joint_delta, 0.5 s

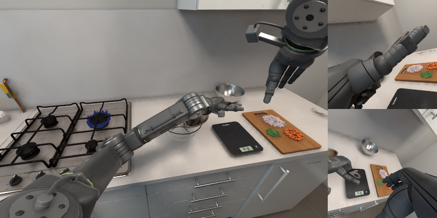R joints 143 8 -118 82 111 -68 66, 538 25 399, 0 0 -100, 100 0 0, 81, tips 13 -10 103, 18 89 104, 3 90 105, -11 90 102, -24 88 86. L joints 50 33 -38 99 29 -57 51, 665 130 205, 42 -38 -83, -90 -7 -43, 1, tips 103 -19 34, 17 -34 55, 4 -32 56, -7 -27 56, -16 -24 63. Torso joints 795. Camera 128 53 568, 67 47 -57, 57 -82 0

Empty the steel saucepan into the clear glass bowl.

R501501500502500500501500 L497513542493574517510502t500500500i500498495m500498493r499497494l500500500
